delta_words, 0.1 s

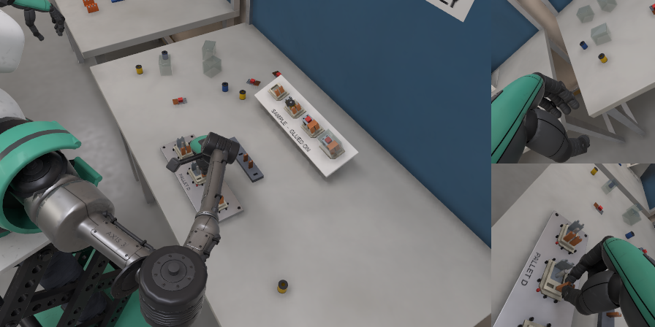R -95 784 624, 1 100 5, -42 -4 91, 0, tips 16 38 124, 17 54 124, 6 45 63, -10 42 56, -22 42 51. L -590 661 1050, 0 100 1, -83 1 -56, 39, tips 15 -20 124, 21 -74 125, 4 -74 125, -12 -75 122, -28 -77 109. Base. Camera 846, 2 77 63, 100 -2 0

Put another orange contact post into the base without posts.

R left 1 away 2 tipaway 1 ccw 3 open 1t502509497i501492497m500500500r500500500l501499501 L right 0 open 1t500500500i500500500m500499500r500500500l500500500
